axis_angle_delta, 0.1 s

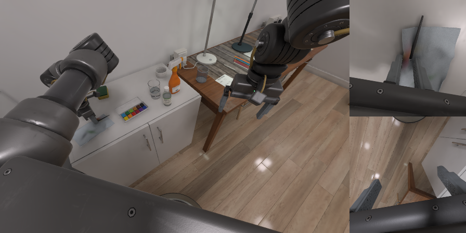R 441 -121 287, 0 0 -100, 0 100 0, 110. L 432 554 22, 1 0 -100, -58 -81 0, 22. Base. Camera 123 19 618, 59 15 -79, 24 -97 0

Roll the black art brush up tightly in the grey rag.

right position: 0.0 0.0 0.0
left position: -0.2 -0.1 2.1; rotation: 0.54 -0.67 -0.51 0.1
base: 0.0 0.0 0.0
